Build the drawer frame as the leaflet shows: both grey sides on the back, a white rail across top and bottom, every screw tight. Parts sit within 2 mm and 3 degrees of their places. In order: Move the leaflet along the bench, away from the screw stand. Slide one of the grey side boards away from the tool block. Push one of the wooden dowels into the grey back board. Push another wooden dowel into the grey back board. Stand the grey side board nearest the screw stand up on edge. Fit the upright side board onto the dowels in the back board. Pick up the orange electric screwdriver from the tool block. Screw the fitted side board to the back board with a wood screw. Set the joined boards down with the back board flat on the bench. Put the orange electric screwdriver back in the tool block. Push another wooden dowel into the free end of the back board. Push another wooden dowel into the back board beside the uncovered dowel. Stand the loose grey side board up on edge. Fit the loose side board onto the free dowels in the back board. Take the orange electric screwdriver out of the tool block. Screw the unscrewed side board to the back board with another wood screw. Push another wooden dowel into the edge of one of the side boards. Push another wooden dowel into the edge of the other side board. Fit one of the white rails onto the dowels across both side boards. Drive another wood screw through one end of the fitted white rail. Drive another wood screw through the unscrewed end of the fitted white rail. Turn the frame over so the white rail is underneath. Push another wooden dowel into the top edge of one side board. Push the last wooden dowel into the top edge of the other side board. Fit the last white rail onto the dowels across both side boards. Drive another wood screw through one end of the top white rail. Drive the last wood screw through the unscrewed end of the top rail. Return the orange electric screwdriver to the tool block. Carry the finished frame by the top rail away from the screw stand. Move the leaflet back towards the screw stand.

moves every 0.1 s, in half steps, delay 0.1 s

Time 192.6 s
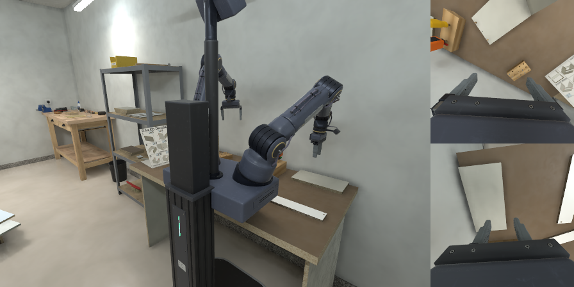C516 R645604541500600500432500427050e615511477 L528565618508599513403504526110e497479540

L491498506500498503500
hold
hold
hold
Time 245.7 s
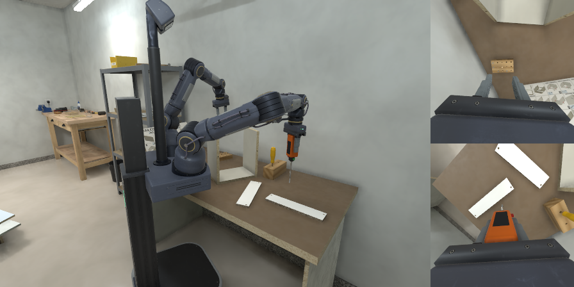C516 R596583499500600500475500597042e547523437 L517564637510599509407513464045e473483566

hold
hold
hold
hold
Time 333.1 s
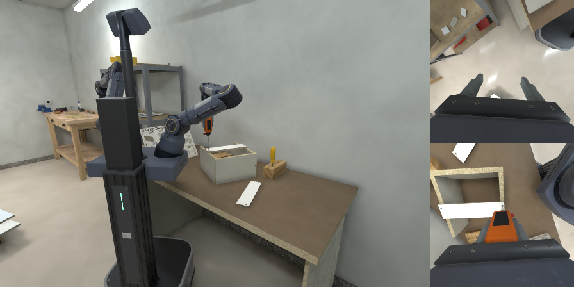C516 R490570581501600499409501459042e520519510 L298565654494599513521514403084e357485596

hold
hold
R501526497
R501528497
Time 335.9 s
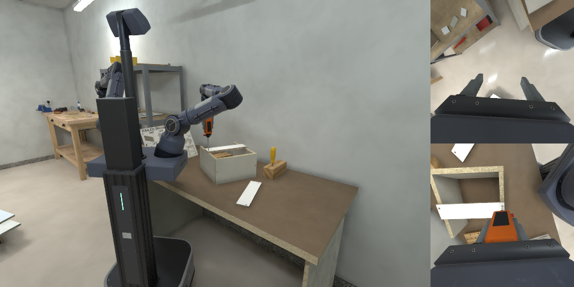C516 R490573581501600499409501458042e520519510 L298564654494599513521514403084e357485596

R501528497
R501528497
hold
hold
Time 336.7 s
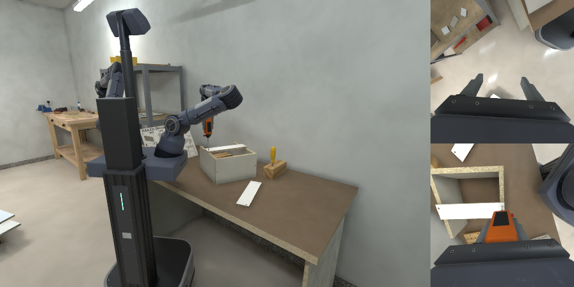C516 R490573581501600499409501458042e520520510 L298564654494599513521514403084e357485596

R501528497
hold
R499528498
hold
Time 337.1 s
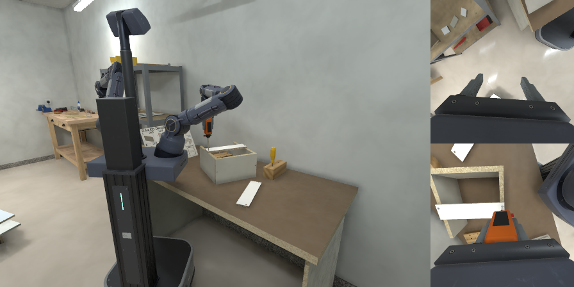C516 R490573581501600499409501458042e520520510 L298564654494599513521514403084e357485596

R501528497
R501528497
hold
hold
R501530497
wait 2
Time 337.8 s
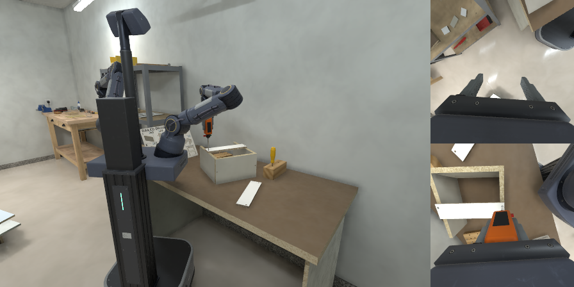C516 R490574581501600499410501457042e521520510 L298564654494599513521514403084e357485596

R501508497
R501484497
R502452499501506502500
R507430508502506499500
R533434537507522495500
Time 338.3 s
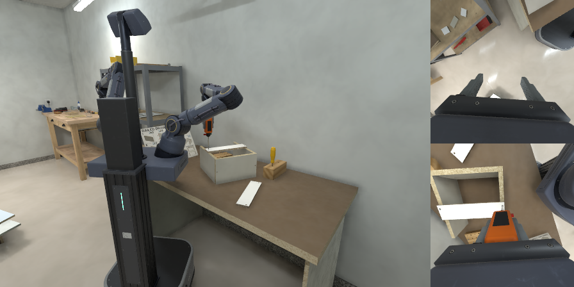C516 R490570581500600499408500460042e520519510 L299564655494599512521513403084e357485596

R562448569512542491500
R581458587515552490500
R590462595520556491500
R594462599522558490500
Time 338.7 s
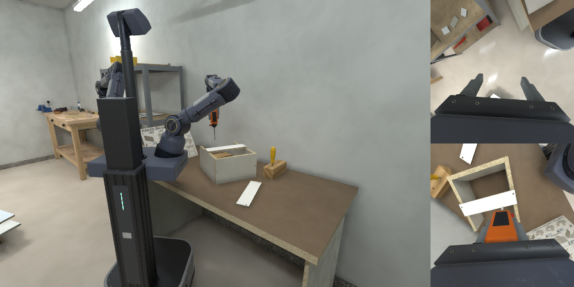C516 R501558594505600505401506484042e516510515 L298564655494599513521514403084e357485596

R594462599524560491500
R594460599525560493500
R594460598528558494500e497482567
R588462595528554496500e509500571
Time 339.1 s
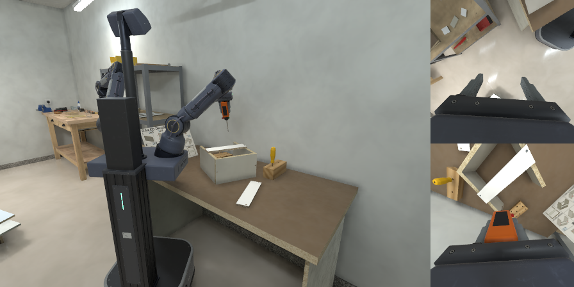C516 R521551615515597517405510528042e512501527 L298564655494599513521514403084e357485596

R582464589527550498500e516512571
R566470569521540499500
R545480547515528499500
R522488524508514499500
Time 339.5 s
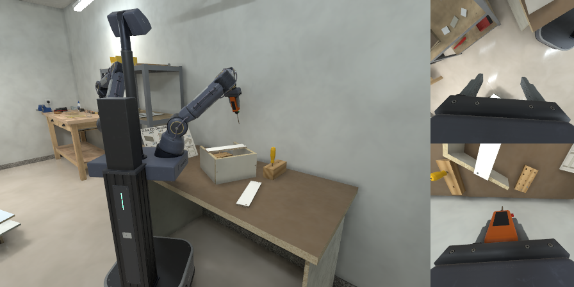C516 R538544633524594526420503561042e514502541 L299564655494599513521514403084e357485596

hold
hold
hold
hold
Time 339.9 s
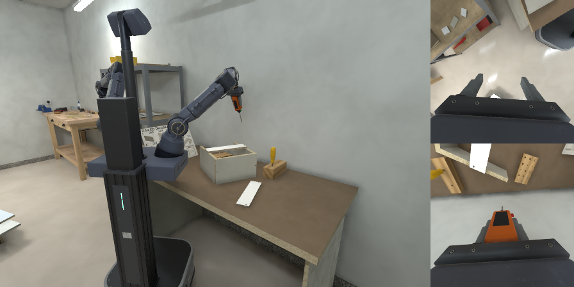C516 R541543636526593528424501565042e515503544 L299564654494599513521514403084e357485596

hold
hold
R497496499
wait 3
B500500498
B500499493
B500498486
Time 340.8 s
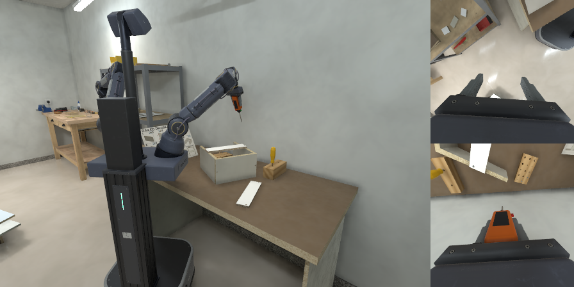C516 R541543637526593528424501565042e515503544 L299564655494599513521514403084e357485596

B500498479
B501497471
B501496464
B501495456
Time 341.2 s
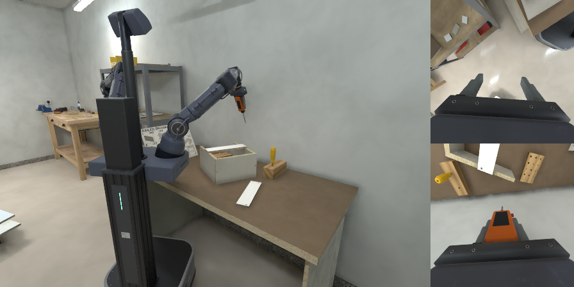C516 R548543628527593526428501570042e516503537 L307564660495599513515514402084e362485598

B500495450
B500495445
B500494439
B501493434
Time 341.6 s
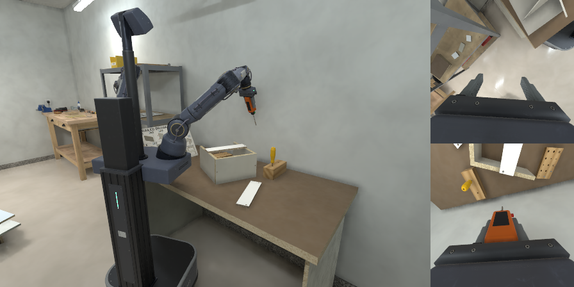C516 R563543605531593522439501579042e518503520 L329564672497599513501513401084e374485603

B501492429
B501492425
B500492420
B500492419
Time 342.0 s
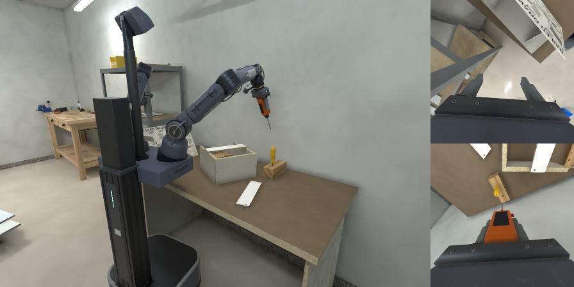C516 R578543570535593515457501590042e516503495 L362565683500599514480513403084e393485606

B500491414
B501491414
B501491413
B501491415
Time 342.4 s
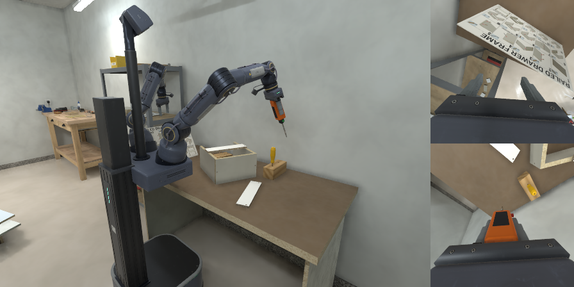C516 R585543524537593506480501598042e507503467 L404564687503599513457513411084e415485605

B501491413
B500491415
B500491417
B500492419
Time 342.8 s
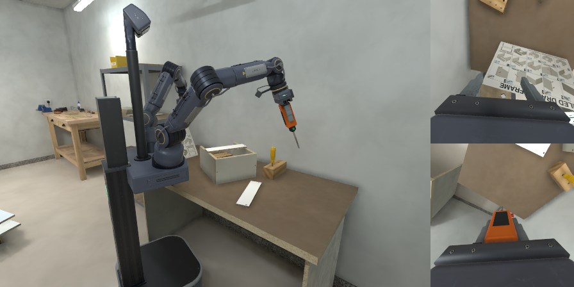C516 R581543478538593497505501600042e492503442 L446564681506599512436513424084e436485598

B501492424
B501493428
B501493430
B500493436
